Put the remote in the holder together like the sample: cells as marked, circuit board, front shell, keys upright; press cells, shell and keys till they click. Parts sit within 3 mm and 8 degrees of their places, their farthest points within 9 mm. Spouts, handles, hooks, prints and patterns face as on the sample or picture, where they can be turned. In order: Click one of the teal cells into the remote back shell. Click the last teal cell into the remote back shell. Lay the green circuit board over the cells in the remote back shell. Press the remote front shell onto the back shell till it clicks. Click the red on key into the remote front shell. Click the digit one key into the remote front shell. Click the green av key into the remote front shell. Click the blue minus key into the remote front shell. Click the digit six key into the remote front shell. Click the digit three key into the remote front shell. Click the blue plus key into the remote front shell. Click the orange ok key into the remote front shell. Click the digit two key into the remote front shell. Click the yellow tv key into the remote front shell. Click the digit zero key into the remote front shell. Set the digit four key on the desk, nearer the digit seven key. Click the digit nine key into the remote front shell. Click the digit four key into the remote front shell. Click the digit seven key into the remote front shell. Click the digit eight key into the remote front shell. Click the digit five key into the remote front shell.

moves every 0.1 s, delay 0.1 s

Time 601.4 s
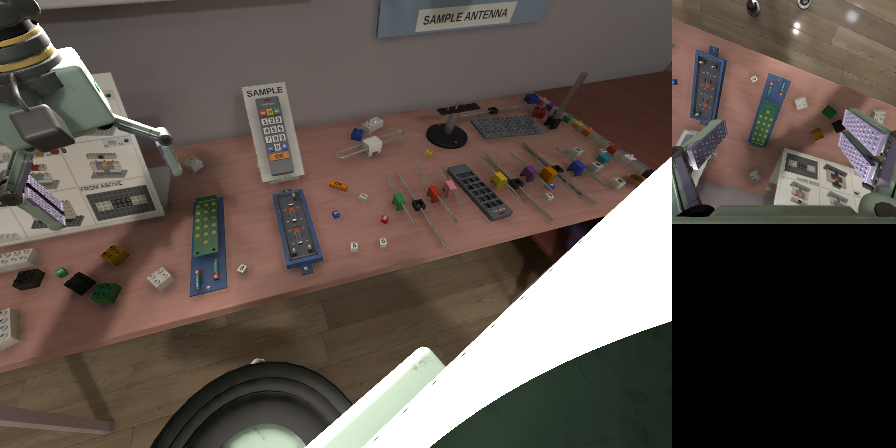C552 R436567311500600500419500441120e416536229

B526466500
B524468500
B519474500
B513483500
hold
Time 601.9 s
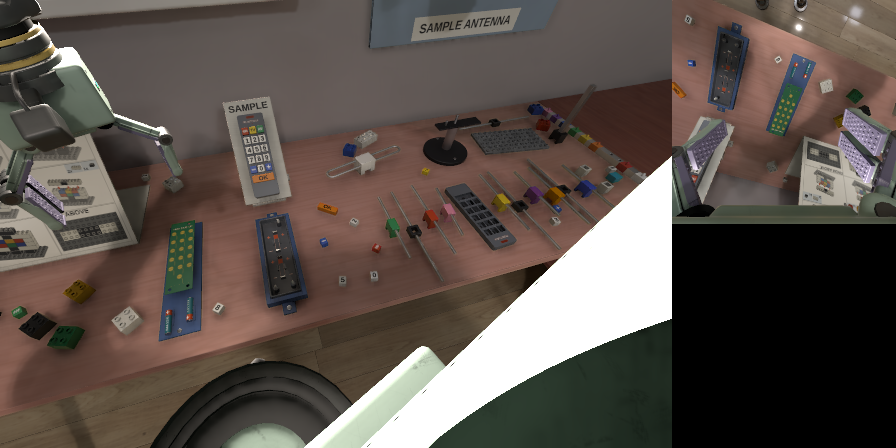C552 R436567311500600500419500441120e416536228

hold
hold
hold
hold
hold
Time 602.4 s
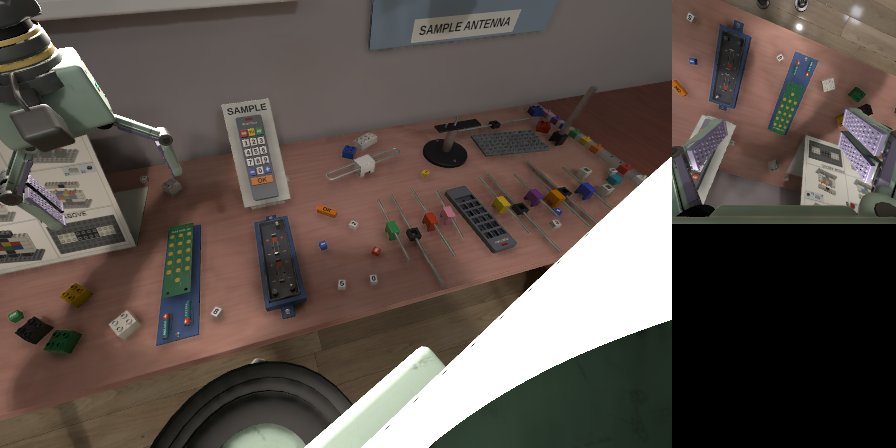C552 R436567311500600500419500441120e416536229

hold
R500505498500501500460
R500512496500503500460
R500523492500505500460
R501534489500507500460
R501546485500510500460e491528483
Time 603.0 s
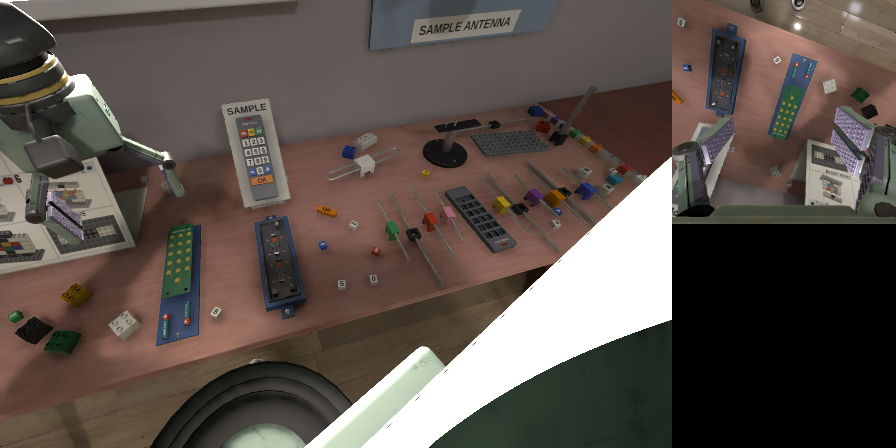C552 R437579308500600500414500448094e413543225

R501553483500512500460e491533480
R501558481500513500460e492537479
R501556481500513500460e494537479
R501549484500511500460
R501539488500508500460
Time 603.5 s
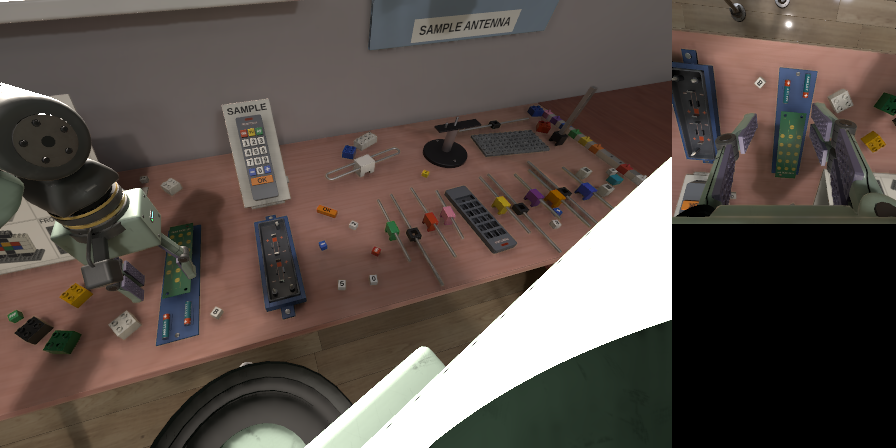C552 R437605299500600500406500467053e409561215

R500528492500505500500
R500516496
R500507499500501500500
hold
R500500500
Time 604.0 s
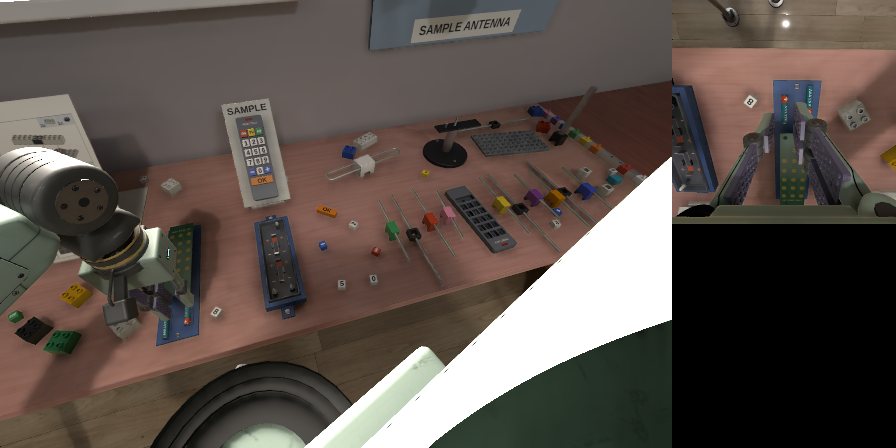C552 R437613297500600500404500472022e409567212

hold
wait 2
R500505500500500500497
R500512500
R499518500
R500521499
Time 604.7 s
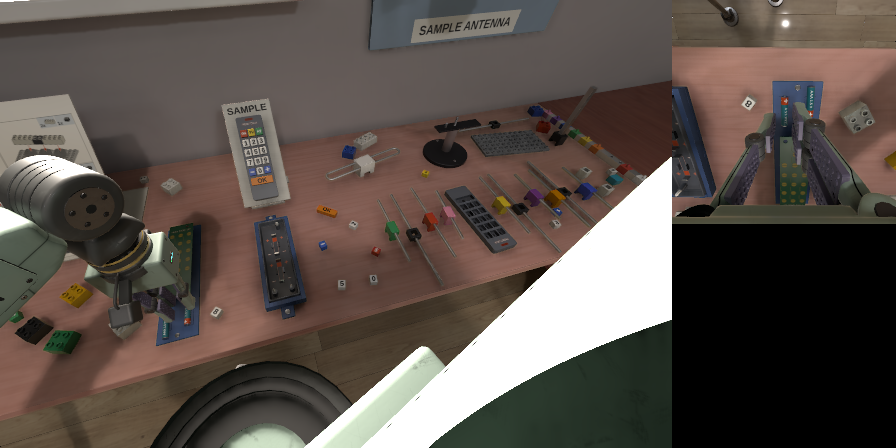C552 R437619297500600500404500472019e409569212

R500517499
R500511500
hold
R500502500
R500500500
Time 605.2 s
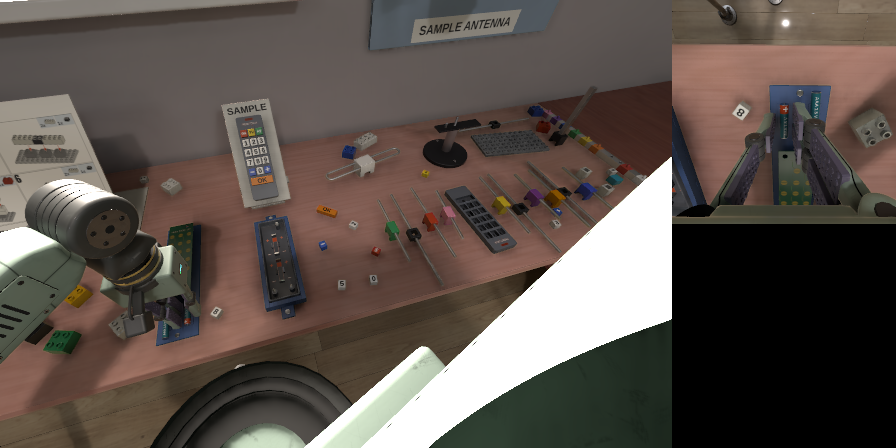C552 R437623297500600500404500472019e409572211

R500500500500500500489
hold
hold
hold
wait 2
R500500500500500500497
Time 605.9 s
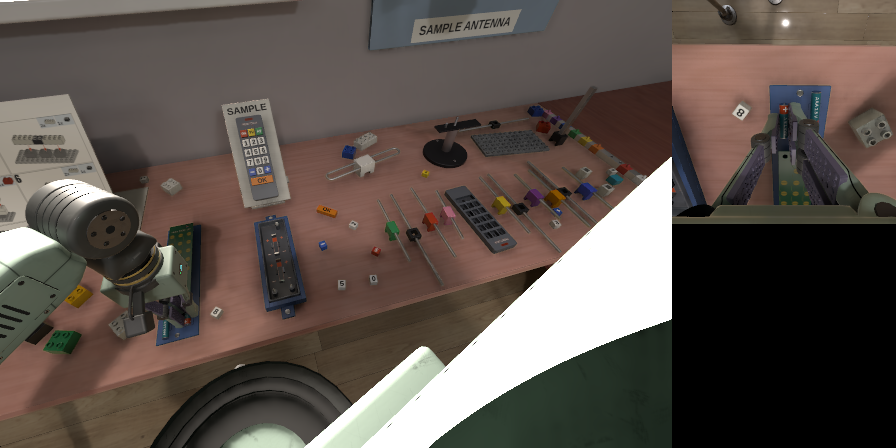C552 R437623297500600500404500472010e409572211

hold
hold
hold
hold
R500494500
R501486500500499500500
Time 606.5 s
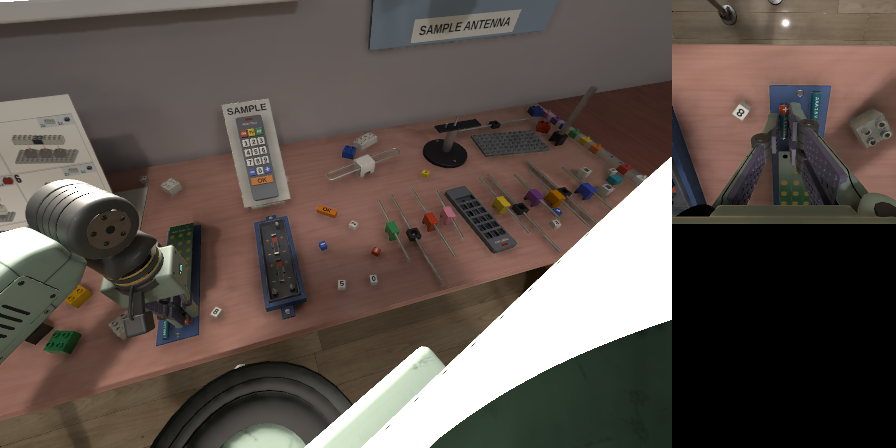C552 R437622297500600500404500472009e409572211

R503478502500492500500
R507475504500483500500
R513483507500470500500
R518494510500460500500e502470513
R519500511500455499500e504469515
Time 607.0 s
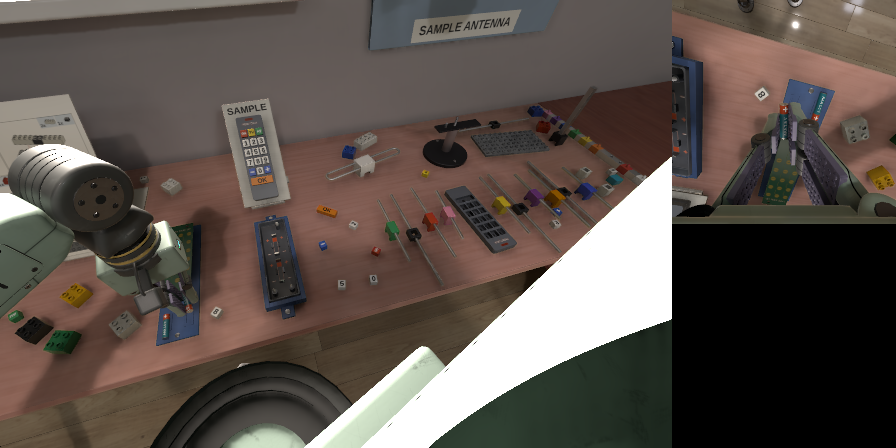C552 R443614300499600500429499430009e409560216

R518500510500455499500
R519500510500455500500e502478517
R520500510500454500500e498489520
R520500510500453500500e494500523
R518500510501454500500e495501522
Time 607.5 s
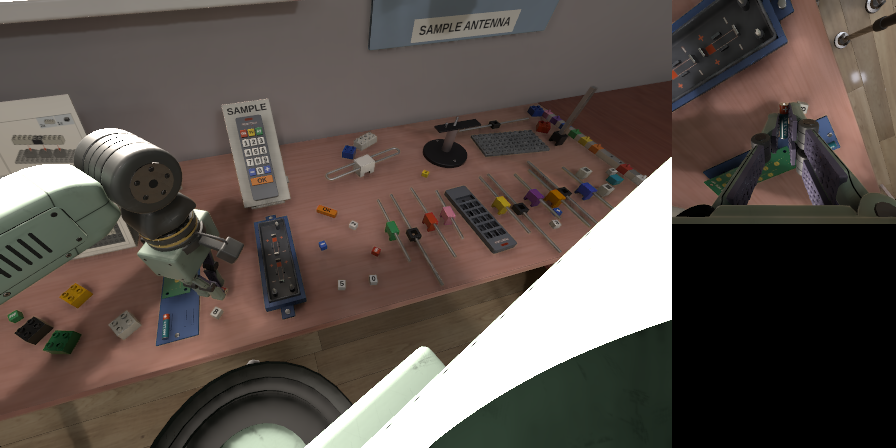C552 R453614306499600499505499400009e409551226

R519500511501454500500e495501523
R519500511500455499500e496501524
R519500511500453499500e497500525
R519500511500453500500e496503526
R519500510500455500500e498502526
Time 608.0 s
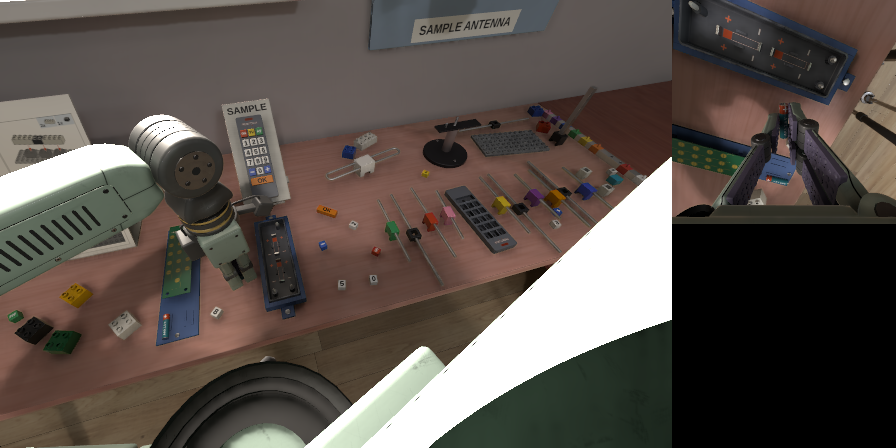C552 R462614311500600499571500430009e407551239

R519500510500455500500e499500525
R519500510500454500500e500502527
R519500511501454500500e501501526
R518502510501456500500e501504525
R517505509500459500500e503498523
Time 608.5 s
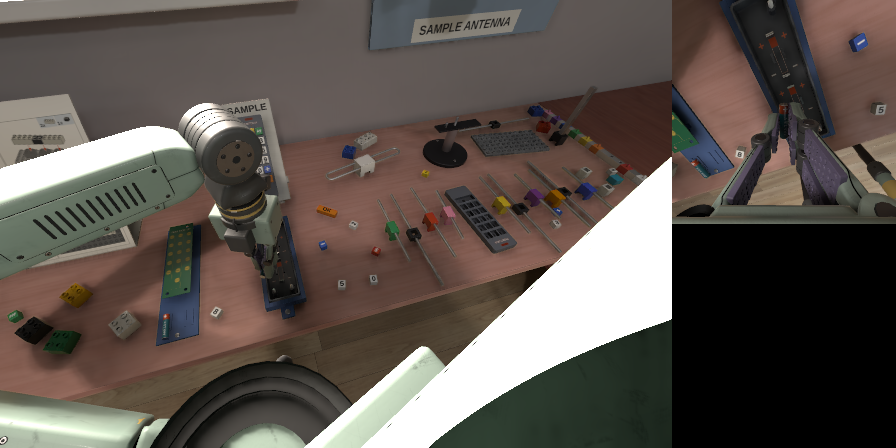C552 R472614316500600500600500505009e408551254

R511510505500475499500
R504512502500489499500
R500508500
R500503500
hold
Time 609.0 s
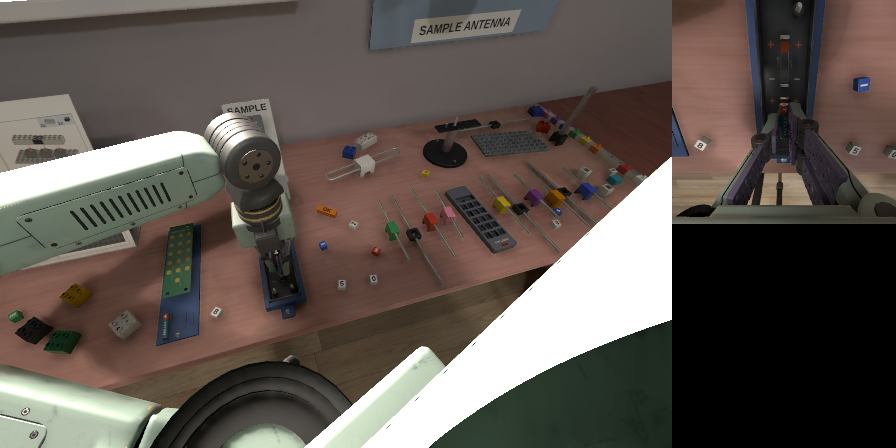C552 R475618318501600500596500528009e408551257

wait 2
R499502500
R499504500500500501500
R500505500
R500504501
R500504501
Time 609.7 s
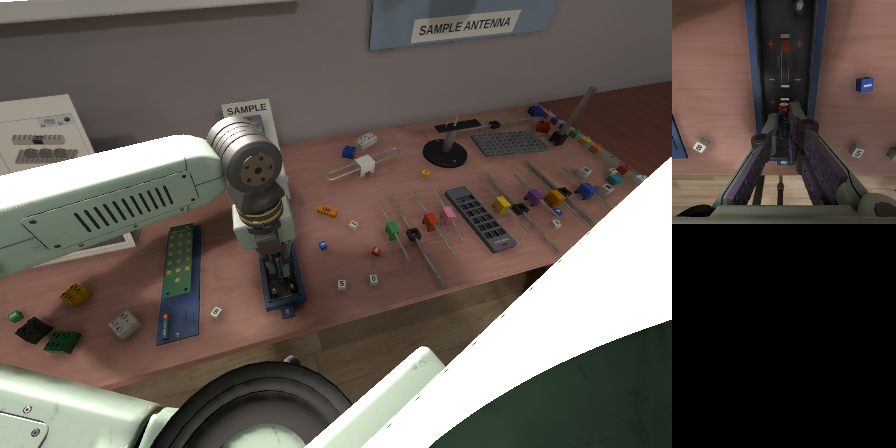C552 R475620318500600499596500528009e408551258

R500504500
hold
R500501500
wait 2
R500500500500500500506
R500499500
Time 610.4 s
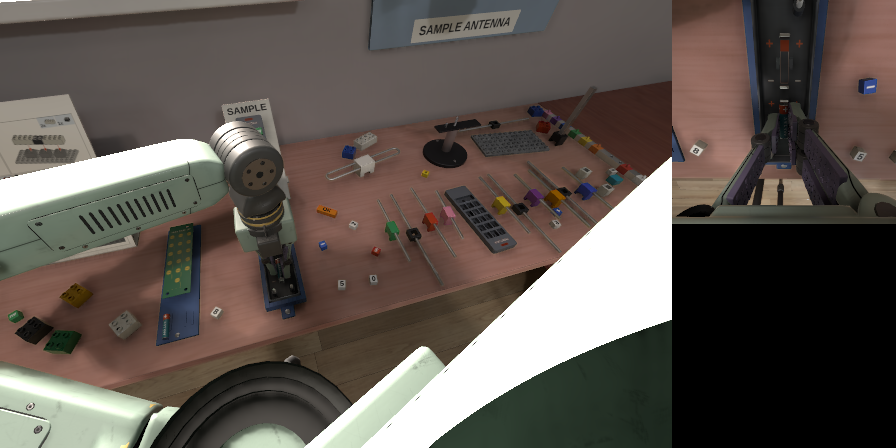C552 R475621318500600500596500528009e408552258

R500495500
R500491500
R500492500
hold
hold
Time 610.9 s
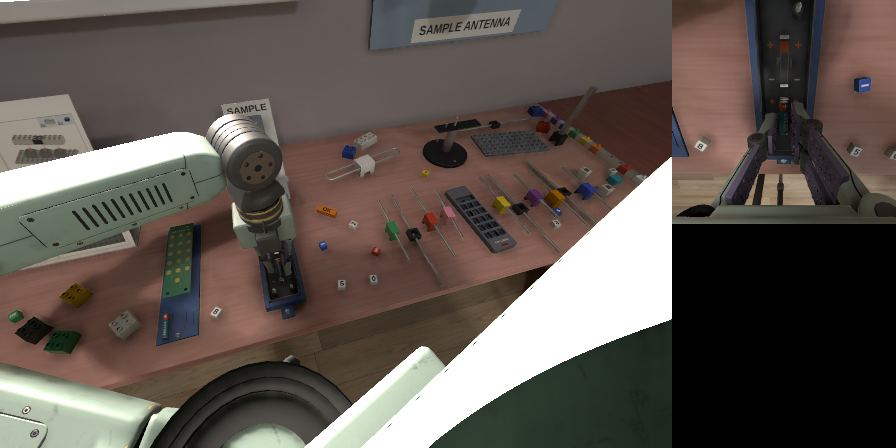C552 R475618318500600500596500528016e408551257

R500500500500500500484
hold
hold
hold
hold
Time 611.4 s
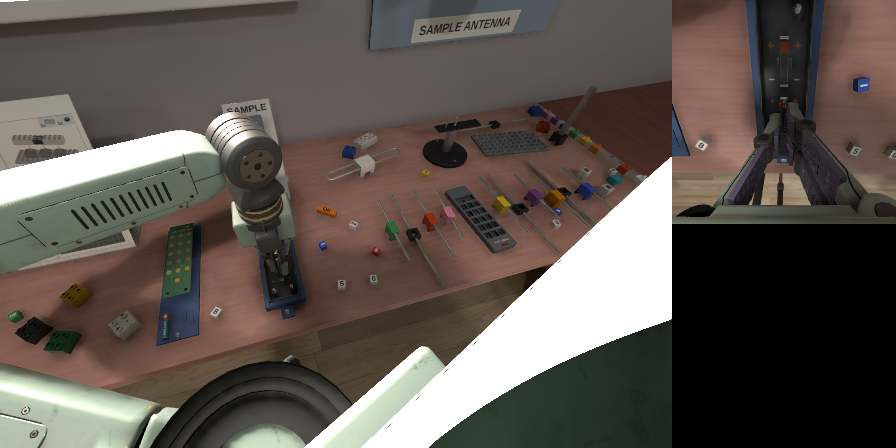C552 R475618318500600500596500528000e408551257

hold
hold
R500502500
R500504500
R500506500
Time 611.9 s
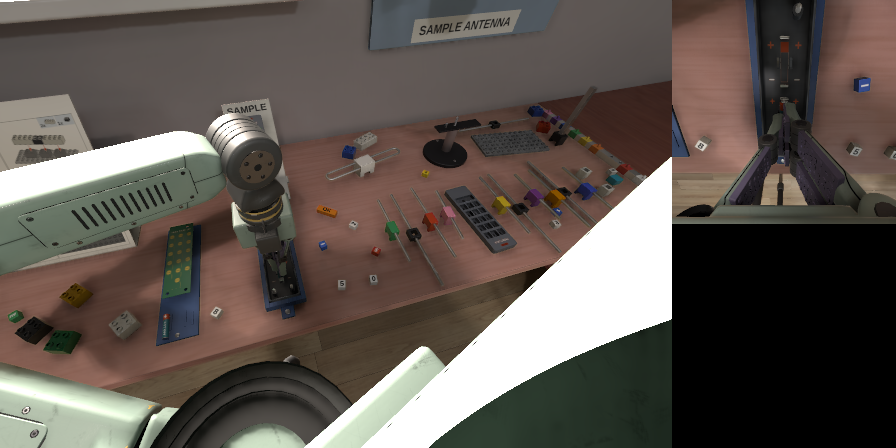C552 R475619318500600500596500528000e408551258

R500506500
R500506500
R500507500
R500507500
R500507500
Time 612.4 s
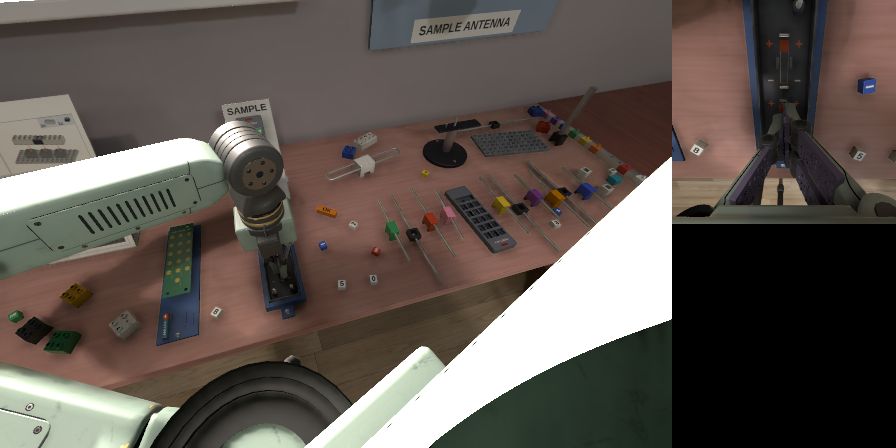C552 R475621318500600500596500528000e408552258

hold
R500507500
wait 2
R500501500
R500496500
R500490500
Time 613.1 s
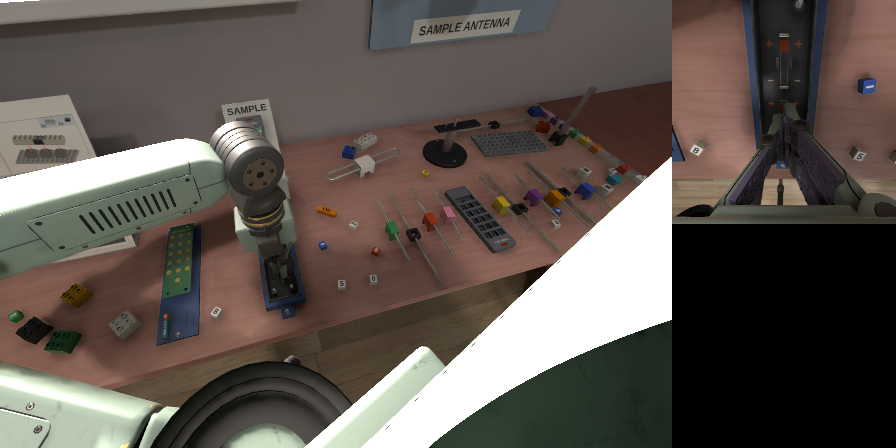C552 R475620318500600500596500528000e408551258

R499485499
R493481496
R484479491500500500522
R469486483
R455495475500499500500
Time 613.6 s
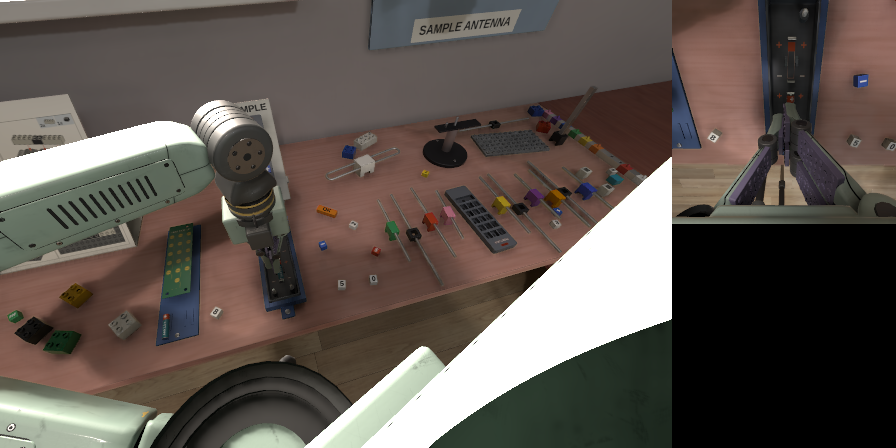C552 R470611315500600500596500528003e407550247

R448500470500498500500e496525434
R448500469
R448500470499499500500
R449501470499499500500
R454501473
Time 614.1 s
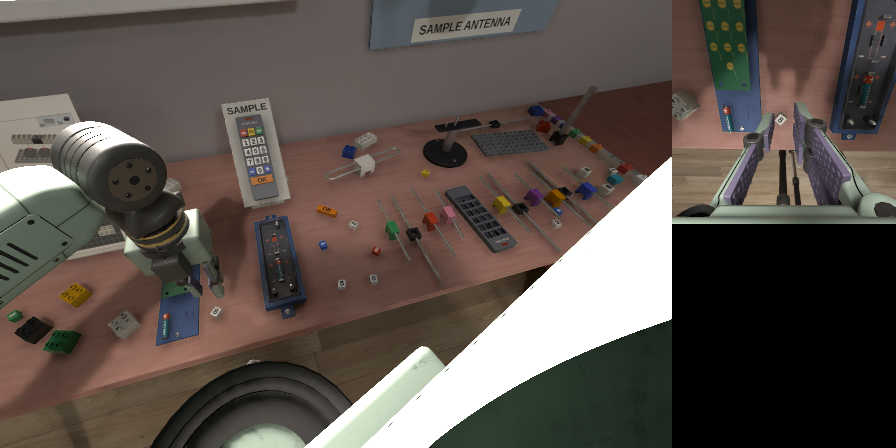C552 R443611299501600500595499530022e409563214

R464502479500499501500
R476504487
R487507494
R495505498
hold
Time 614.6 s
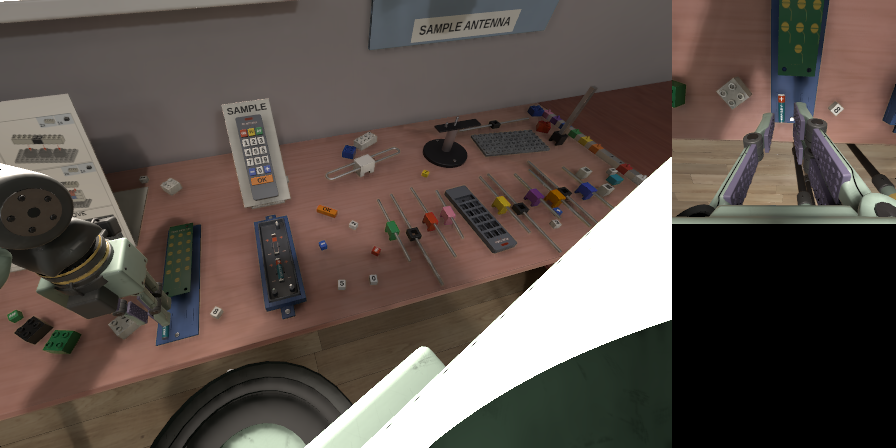C552 R430613291501600500595499531022e413568204

R500500500
hold
hold
R500506500500500500497
R500512500
R500519500
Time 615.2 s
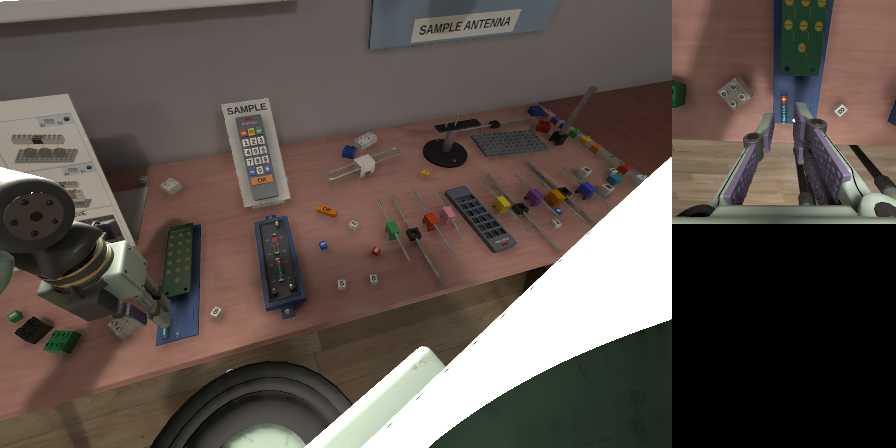C552 R429614291500600500595500531020e413569203

R500522500
R500518500
R500511500
R500505500
hold
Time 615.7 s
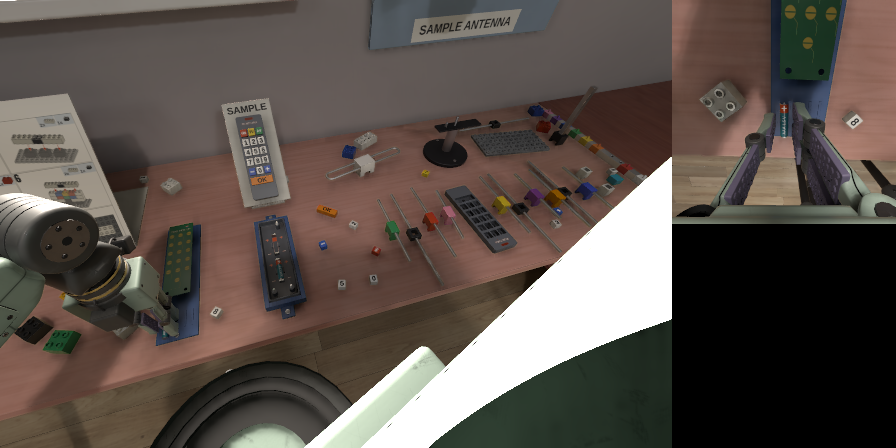C552 R429623291500600500595500531019e413573203

hold
R500500500500500500489
hold
hold
hold
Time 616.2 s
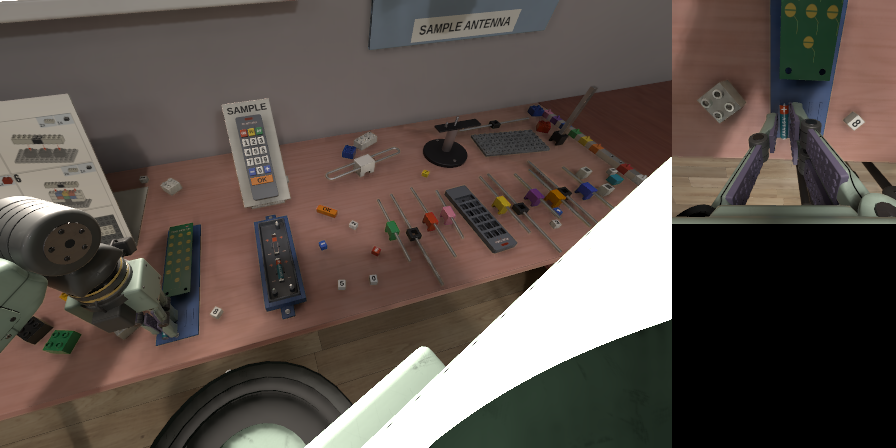C552 R429623291500600500595500531010e413573203

hold
hold
R500500500500500500497
hold
hold
hold
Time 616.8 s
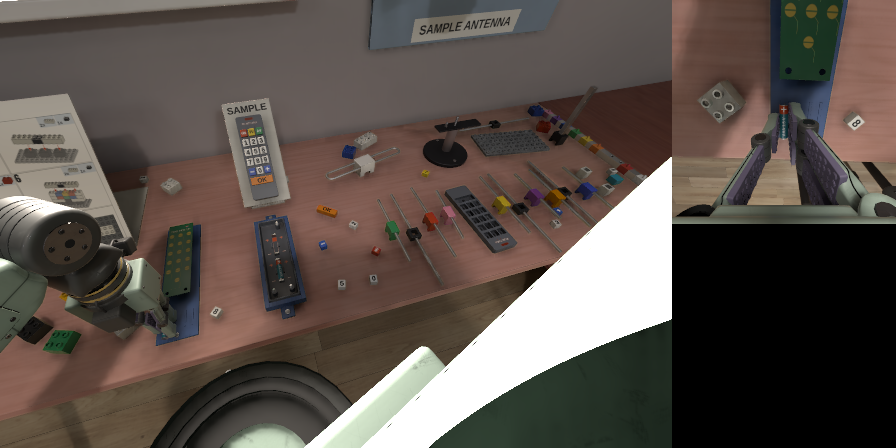C552 R429623291500600500595500531009e413573203

hold
R500493500
R501486501
R508479508
R517476517
R530483531500501500500
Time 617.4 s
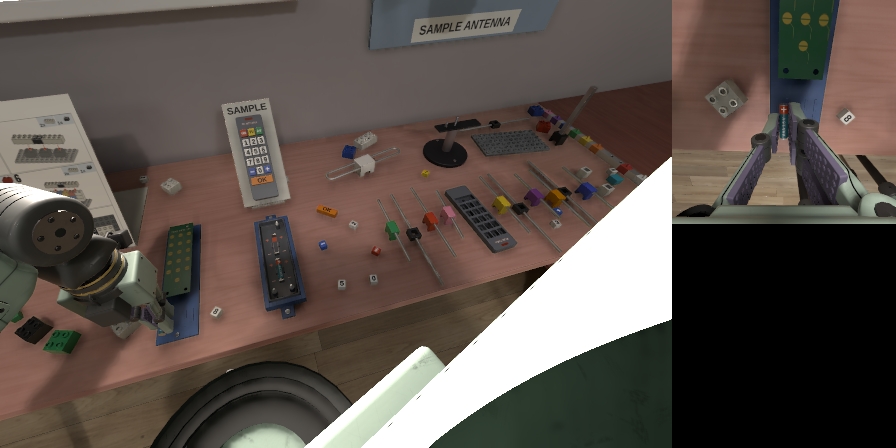C552 R432616293500600500595500531009e411567208

R541494542
R547500547500501500500e485483572
R548501547500501500500
R548500548500502499500
R547501547
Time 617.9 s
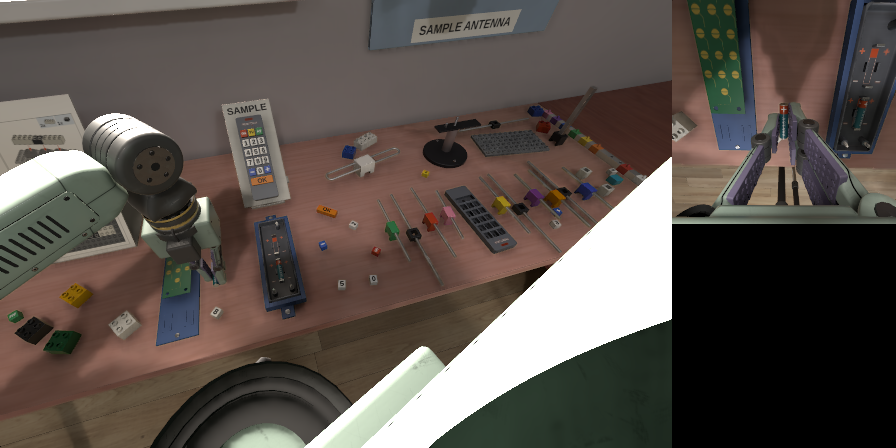C552 R454614316500600499596500529009e405557245

R541502542501501500500
R534504534
R520509521
R507513509501500499500
R500510501
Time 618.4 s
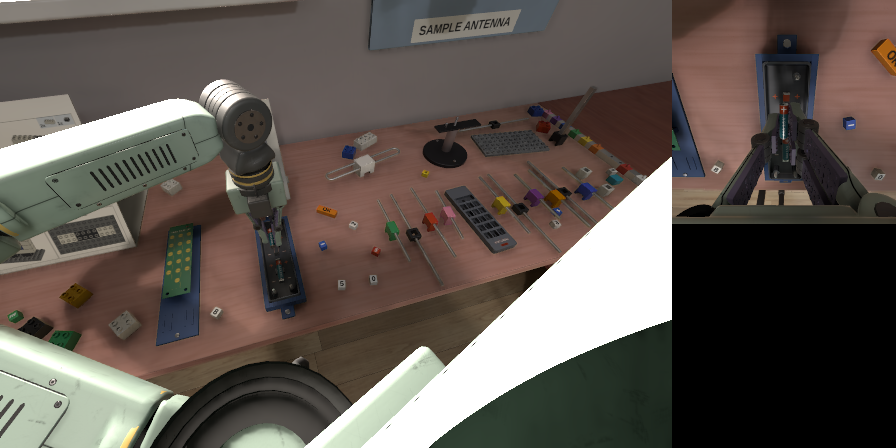C552 R471616333500600500596501528009e409554267

hold
hold
hold
R500502500
R500504500
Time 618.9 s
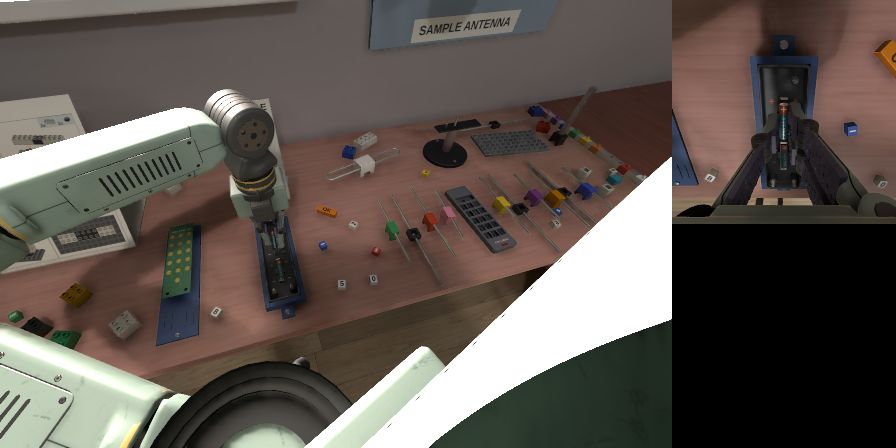C552 R471618333500600500596500528009e409555267

R499505500
R499505500
R500504500
R500504500
hold
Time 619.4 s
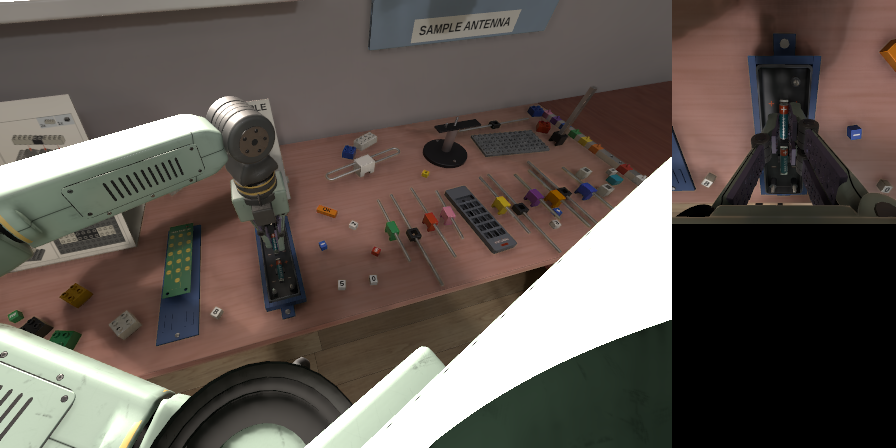C552 R471621333500600500596500528009e408556267

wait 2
R500500500500500500506
R500499500
R500495500
R500491500
R500492500
R500496500
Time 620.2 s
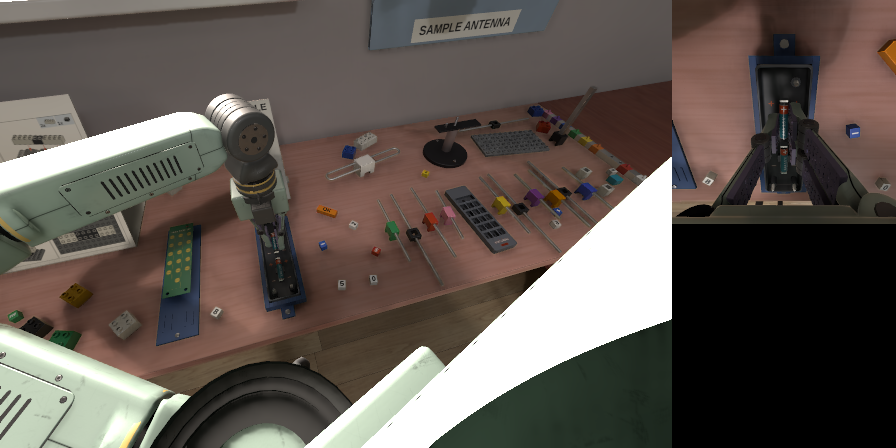C552 R470618333500600500596500528016e409555267

hold
hold
R500500500500500500484
hold
hold
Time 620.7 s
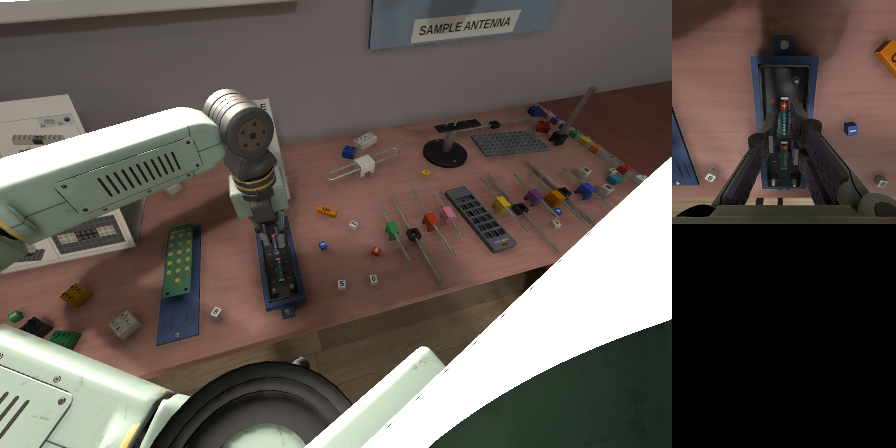C552 R470618333500600500596500528005e409555266

hold
hold
hold
R500501500
R500503500
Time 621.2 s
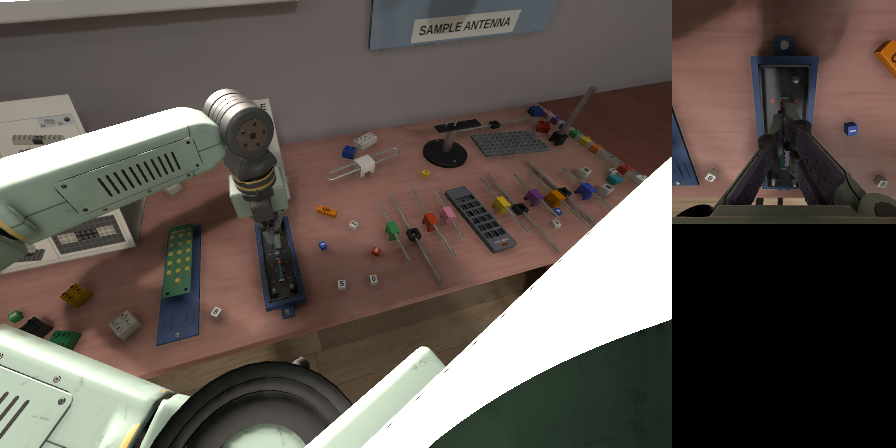C552 R470618333500600500596500528000e409555266

R500505500
R500505500
R500505500
R500506500e499506502
R500508500
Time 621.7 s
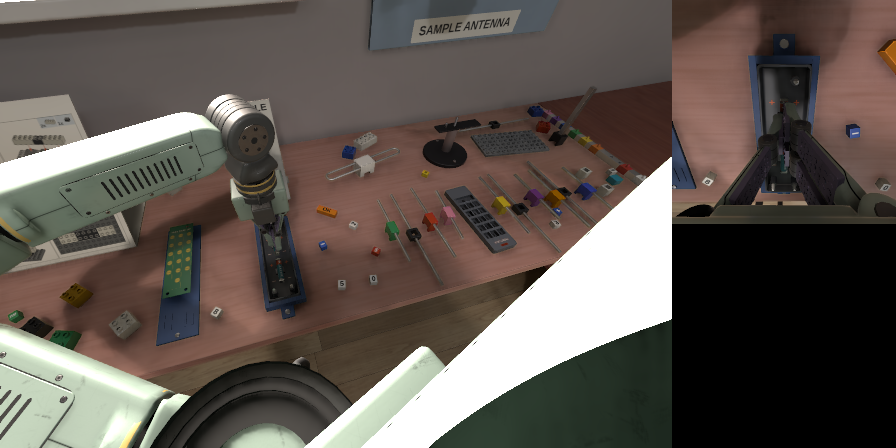C552 R471620333500600501596500528000e408556267

R500508500
R500508500
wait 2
R500502500
R500496500
R500489500
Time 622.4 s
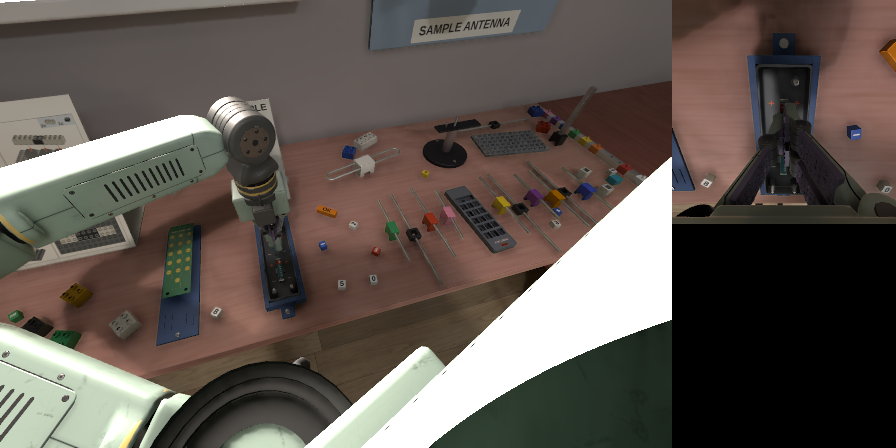C552 R471620333500600500596500528000e408556267

R497484499500500500540
R487481498500500500540
R474480495499500500540
R456486492500500500540
R442495490500500500540
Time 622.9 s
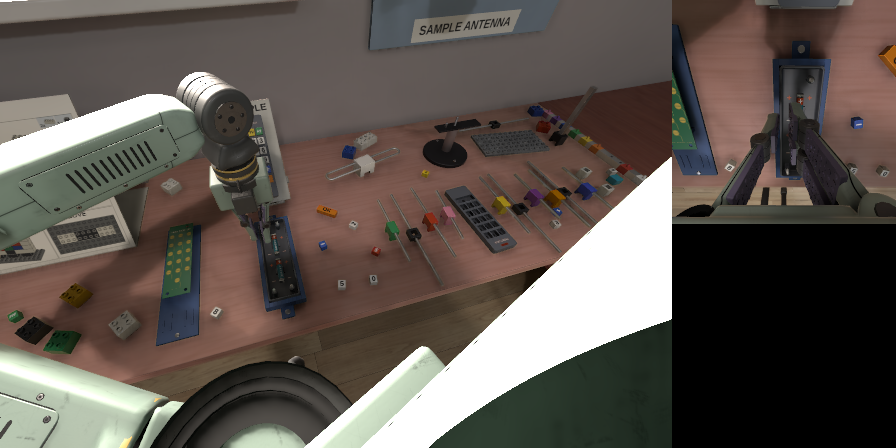C552 R460611331500600500596500528019e407555258

R434500489500500500540
R434501488
R442501489
R452502491e498511477
R470506495
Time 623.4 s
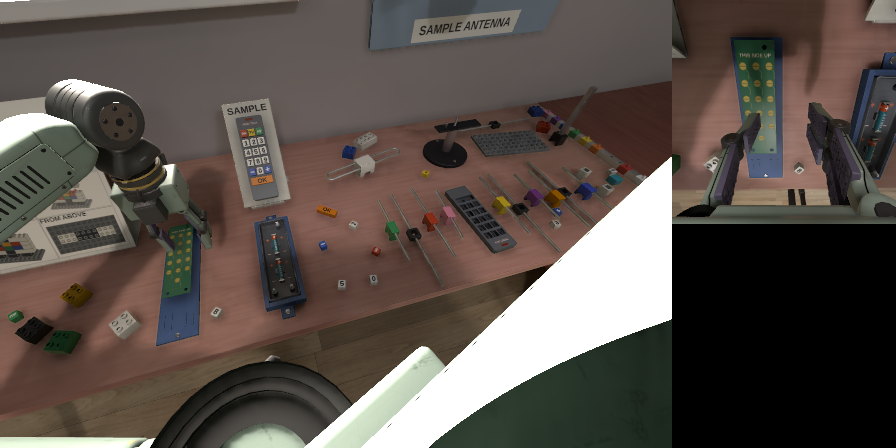C552 R427612325501600500596499528059e404561238

R484509498
R494507499
hold
hold
hold
R501504501
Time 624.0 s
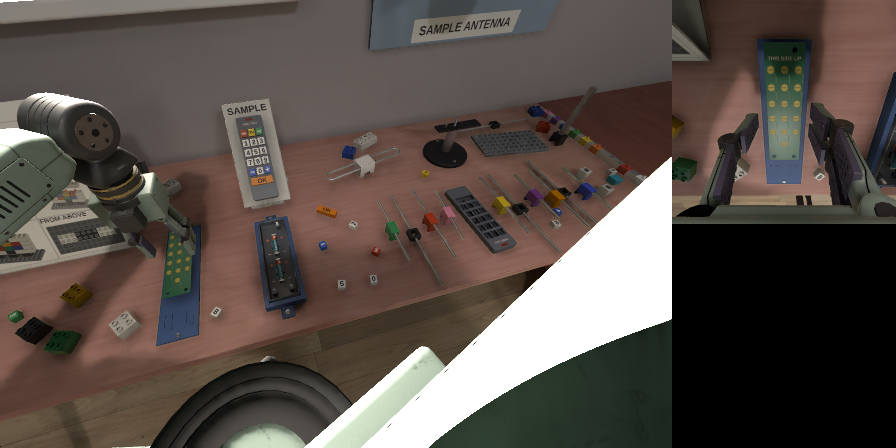C552 R424614324500600500596500528059e404563236

R501508501
R500512500
R500514500
R500512500
R500508500
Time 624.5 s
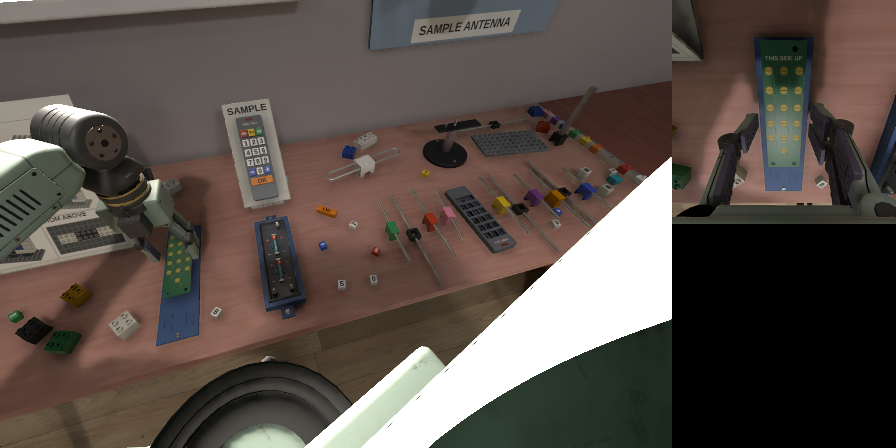C552 R425620324500600500596500528059e404566237

hold
hold
R500500500500500500484
hold
hold
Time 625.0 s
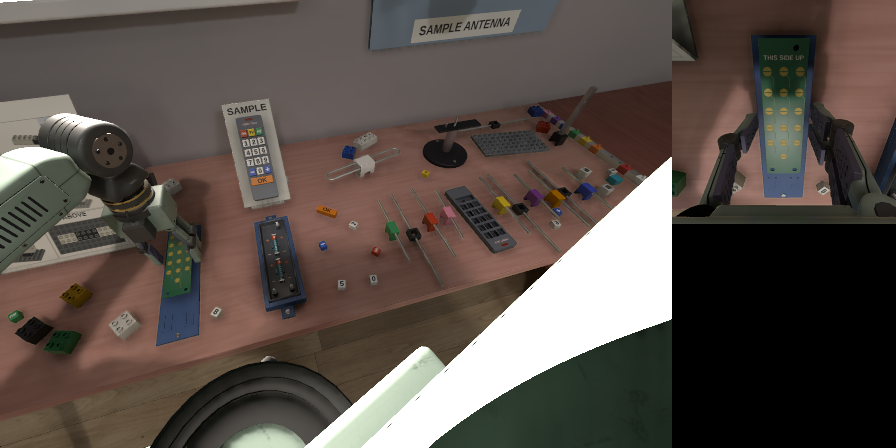C552 R425620324500600500596500528056e404566236

hold
R500501500
hold
hold
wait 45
R500500500
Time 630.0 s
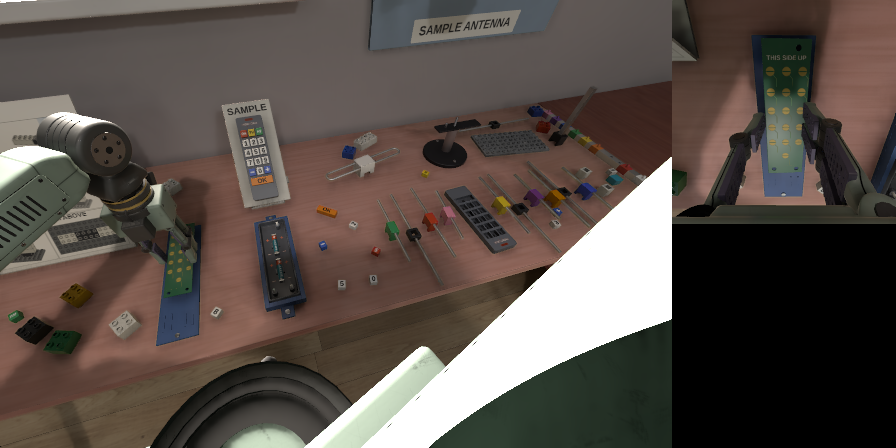C552 R424620324501600500596499528043e403566237

hold
hold
hold
R500500500500500500515
hold
hold
